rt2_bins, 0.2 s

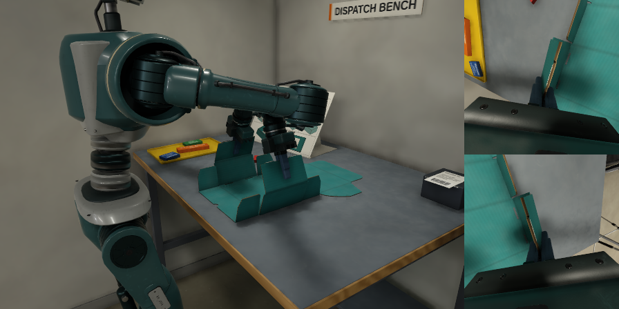R 434 -154 118, 0 -38 -93, 0 -93 38, 2. L 430 137 117, 0 38 -92, 1 -92 -38, 2. Base. Camera -159 -906 519, 46 83 -33, 87 -49 -3

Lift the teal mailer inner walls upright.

0 128 128 128 128 128 128 254 128 128 128 128 128 128 253 128 128 128
